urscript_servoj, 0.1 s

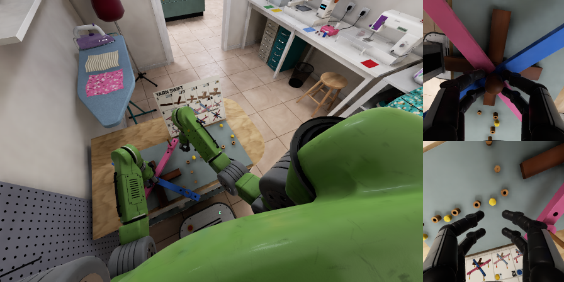R joints -16 -8 52 65 126 141 70, 482 -82 123, 0 0 -100, 32 95 0, 30, tips 18 -23 147, 18 23 146, -18 23 146, -18 -23 146. L joints -6 -39 74 67 134 129 -31, 407 160 105, 0 0 -100, 99 15 0, 29, tips 19 22 146, 18 -23 146, -18 -22 146, -18 23 146. Torso joints 695. Base. Camera 94 -28 816, 47 -21 -86, -42 -91 0
servoj([-0.2813, -0.1473, 0.9116, 1.1409, 2.1929, 2.4540, 1.2267]) # right
rq_move(193) # right
set_thumb([0.018, -0.023, 0.147]) # right
set_index([0.018, 0.023, 0.146]) # right
set_middle([-0.018, 0.023, 0.146]) # right
set_ring([-0.018, -0.023, 0.146]) # right
servoj([-0.1120, -0.6741, 1.2936, 1.1756, 2.3365, 2.2509, -0.5445]) # left
rq_move(196) # left
set_thumb([0.019, 0.022, 0.146]) # left
set_index([0.018, -0.023, 0.146]) # left
set_middle([-0.018, -0.022, 0.146]) # left
set_ring([-0.018, 0.023, 0.146]) # left
set_torso([0.695])
set_base([0.000, 0.000, 0.0000])

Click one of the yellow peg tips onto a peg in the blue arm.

servoj([-0.2725, -0.1065, 0.7361, 1.1977, 2.2950, 2.3109, 1.4765]) # right
set_index([0.018, 0.023, 0.147]) # right
set_ring([-0.018, -0.024, 0.147]) # right
servoj([-0.1152, -0.6809, 1.3116, 1.1589, 2.3359, 2.2385, -0.6661]) # left
rq_move(197) # left
set_index([0.018, -0.022, 0.146]) # left
set_middle([-0.018, -0.023, 0.146]) # left
set_ring([-0.018, 0.022, 0.146]) # left
set_base([0.000, 0.000, -0.0005])
